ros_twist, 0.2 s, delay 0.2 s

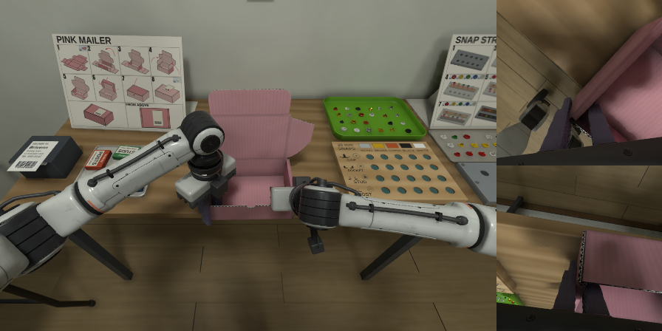R 512 -110 826, 64 1 -77, -2 100 0, 9. L 442 92 824, -6 5 -100, 77 -63 -8, 24. Base. Head 0 49. Camera 147 0 1350, 66 0 -75, 0 -100 0

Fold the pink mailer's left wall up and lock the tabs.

right_twist: {linear: {x: 0.000, y: 0.000, z: 0.000}, angular: {x: 0.00, y: 0.00, z: 0.00}}
right_gripper: {position: 0.005}
left_twist: {linear: {x: -0.005, y: 0.003, z: -0.002}, angular: {x: 0.19, y: 0.26, z: 0.02}}
left_gripper: {position: 0.029}
cmd_vel: {linear: {x: 0.000, y: 0.000}, angular: {z: 0.00}}
head: {pan: 0.00, tilt: 0.00}
